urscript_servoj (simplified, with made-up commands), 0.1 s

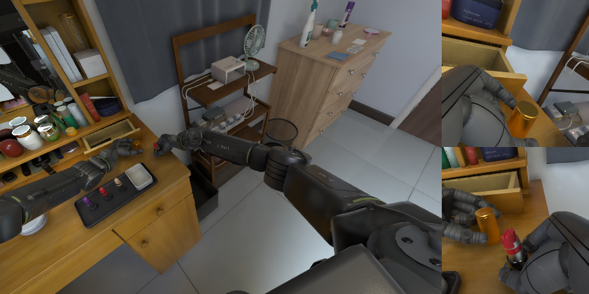R joints 54 18 -67 55 -88 25 -160, 658 2 12, -6 76 -65, 100 8 0, 0, tips 16 32 102, 15 41 102, 5 39 52, -9 36 47, -18 35 43. L joints 72 21 -114 49 67 18 96, 703 57 31, 18 -88 -44, -98 -17 -6, 23, tips 13 -15 105, 13 -64 105, 5 -37 62, -9 -34 55, -18 -33 49. Torso joints 649. Base. Camera 128 -31 568, 62 -26 -74, -39 -92 0
right: servoj([0.9410, 0.3175, -1.1609, 0.9582, -1.5302, 0.4343, -2.7859])
right: rq_move(255)
right: set_thumb([0.016, 0.032, 0.102])
right: set_index([0.015, 0.041, 0.102])
right: set_middle([0.005, 0.039, 0.052])
right: set_ring([-0.009, 0.036, 0.047])
right: set_little([-0.018, 0.035, 0.043])
left: servoj([1.2551, 0.3660, -1.9972, 0.8569, 1.1667, 0.3156, 1.6835])
left: rq_move(182)
left: set_thumb([0.013, -0.015, 0.105])
left: set_index([0.013, -0.064, 0.105])
left: set_middle([0.005, -0.037, 0.062])
left: set_ring([-0.009, -0.034, 0.055])
left: set_little([-0.018, -0.033, 0.049])
set_torso([0.649])
set_base([0.000, 0.000, 0.0000])

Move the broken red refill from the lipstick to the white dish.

right: servoj([0.9403, 0.3165, -1.1600, 0.9563, -1.5289, 0.4344, -2.7885])
right: set_thumb([0.017, 0.072, 0.072])
right: set_index([0.021, 0.013, 0.079])
right: set_middle([0.006, 0.037, 0.053])
right: set_ring([-0.009, 0.036, 0.046])
left: servoj([1.3595, 0.4326, -2.1161, 0.9406, 1.0793, 0.3314, 1.7687])
left: rq_move(184)
left: set_middle([0.005, -0.037, 0.063])
left: set_little([-0.017, -0.033, 0.050])
set_base([0.000, 0.000, -0.0005])
